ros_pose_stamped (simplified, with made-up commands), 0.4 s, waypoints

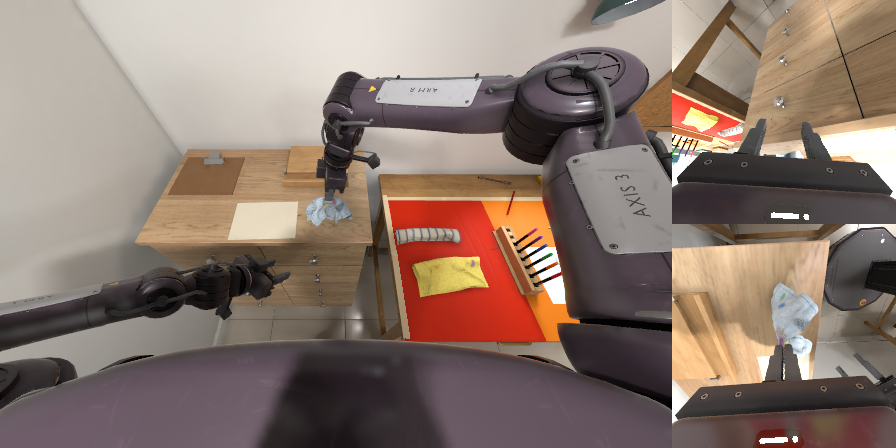R 549 22 1024, -1 19 -98, -100 -4 0, 2. L 371 163 915, 49 -40 -77, 64 77 0, 50. Base. Head 0 56. Camera 127 2 1508, 56 0 -83, 0 -100 0
right_pose: {position: {x: 0.5492, y: 0.0223, z: 1.0239}, orientation: {x: -0.718, y: 0.690, z: 0.068, w: 0.065}}
right_gripper: {position: 0.0020}
left_pose: {position: {x: 0.3710, y: 0.1631, z: 0.9148}, orientation: {x: 0.318, y: 0.885, z: -0.113, w: 0.320}}
left_gripper: {position: 0.0500}
base: {forward: 0.0000, left: 0.0000, turn_left: 0.000}
head: {pan: 0.000, tilt: 0.977}

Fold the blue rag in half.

right_pose: {position: {x: 0.5525, y: 0.0224, z: 1.0241}, orientation: {x: -0.718, y: 0.690, z: 0.064, w: 0.067}}
right_gripper: {position: 0.0017}
left_pose: {position: {x: 0.3711, y: 0.1632, z: 0.9147}, orientation: {x: 0.318, y: 0.885, z: -0.113, w: 0.320}}
base: {forward: -0.0001, left: -0.0001, turn_left: 0.000}
head: {pan: -0.003, tilt: 0.977}
